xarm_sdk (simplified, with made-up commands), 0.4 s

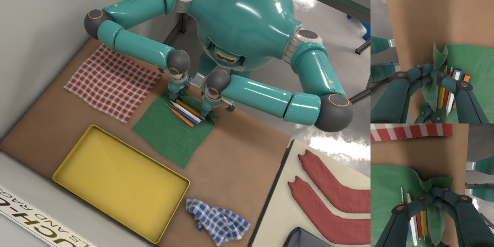R 376 -89 824, -6 0 -100, -100 7 6, 0, tips 0 -4 142, 12 6 144, -12 7 144. L 382 49 837, -5 1 -100, 99 -9 -5, 0, tips 0 4 142, 12 -7 145, -12 -6 145. Base. Camera 749 87 1669, -31 -10 -95, -48 87 7
right.set_servo_cartesian([375.9, -88.7, 823.6, 176.8, -0.1, -93.9])
right.set_gripper_position(0)
right.move_thumb(0.0, -4.0, 141.9)
right.move_index(11.5, 6.3, 144.3)
right.move_middle(-11.5, 6.6, 144.3)
left.set_servo_cartesian([382.5, 48.7, 836.5, -177.1, -0.1, 85.0])
left.set_gripper_position(0)
left.move_thumb(0.0, 3.8, 141.9)
left.move_index(11.5, -6.6, 145.2)
left.move_middle(-11.5, -6.4, 144.8)
base.move(0.0, 0.0, 0.0)

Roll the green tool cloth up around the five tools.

right.set_servo_cartesian([381.7, -90.1, 835.7, 175.3, 0.1, -97.0])
right.move_thumb(0.0, 17.1, 128.2)
right.move_index(11.5, -12.2, 134.5)
right.move_middle(-11.5, -11.8, 135.2)
left.set_servo_cartesian([396.2, 48.0, 846.2, -173.9, 0.0, 83.1])
left.move_thumb(0.0, -9.3, 134.7)
left.move_index(11.5, 5.0, 139.6)
left.move_middle(-11.5, 5.1, 139.4)
base.move(-0.1, 0.0, 0.0)
